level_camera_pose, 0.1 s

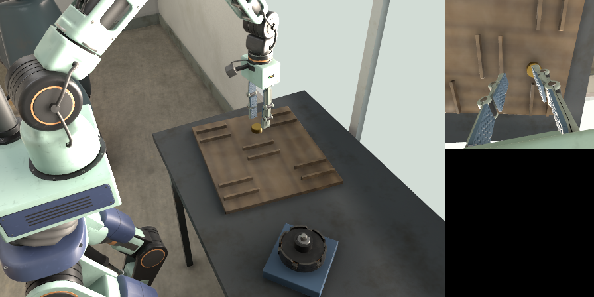R 69 712 964, -1 100 -1, -55 0 83, 48. Base. Camera 800, -3 65 76, 100 5 0
R517678491499600499445500583048 B500500500

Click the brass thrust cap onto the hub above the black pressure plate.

R516681497500600500445500583048
